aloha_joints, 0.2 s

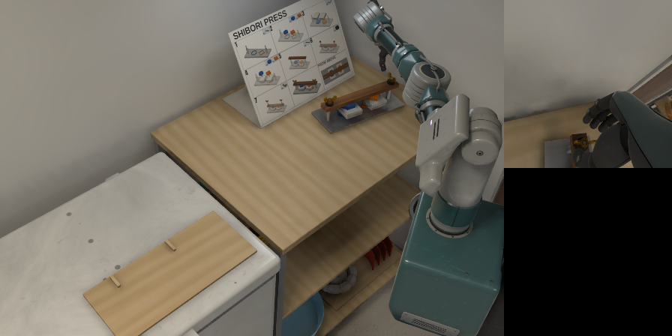R joints 85 75 -78 29 47 -101 115, 292 -810 118, 6 -13 -99, -95 -30 -1, 40, tips 15 19 124, 21 74 126, 4 74 125, -12 75 122, -28 77 109. Torso joints 658. Base. Camera 116 753 1179, 27 -66 -70, -92 -38 0
[1.480, 1.310, -1.353, 0.510, 0.812, -1.759, 2.003, 0.42, 0.015, 0.019, 0.124, 0.021, 0.074, 0.126, 0.004, 0.074, 0.125, -0.012, 0.075, 0.122, -0.028, 0.077, 0.109, 0.658, 0.000, 0.000, 0.000]

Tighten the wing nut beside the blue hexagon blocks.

[1.480, 1.354, -1.349, 0.610, 0.814, -1.776, 1.993, 0.41, 0.015, 0.019, 0.124, 0.021, 0.074, 0.125, 0.004, 0.074, 0.125, -0.012, 0.076, 0.122, -0.027, 0.077, 0.109, 0.658, 0.000, 0.000, 0.000]
